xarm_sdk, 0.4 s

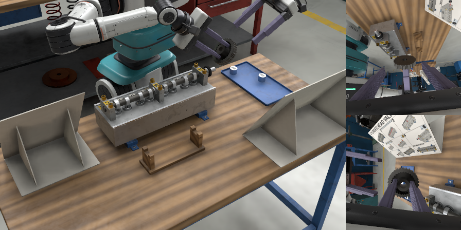R 454 -45 292, 29 71 -65, -24 -60 -76, 35. L 485 48 335, -30 -74 -60, 94 -34 -5, 106. Base. Camera 1213 -1029 995, -55 55 -62, 71 71 0
right.set_servo_cartesian([453.6, -45.1, 291.8, -130.4, -0.4, -21.8])
right.set_gripper_position(233)
left.set_servo_cartesian([484.8, 47.7, 334.6, -175.0, 52.9, 73.9])
left.set_gripper_position(703)
base.move(0.0, 0.0, 0.0)

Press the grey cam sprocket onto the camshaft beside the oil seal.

right.set_servo_cartesian([453.1, -45.3, 292.9, -130.0, -0.4, -21.7])
right.set_gripper_position(165)
left.set_servo_cartesian([474.4, 6.3, 305.2, -179.9, 54.3, 68.2])
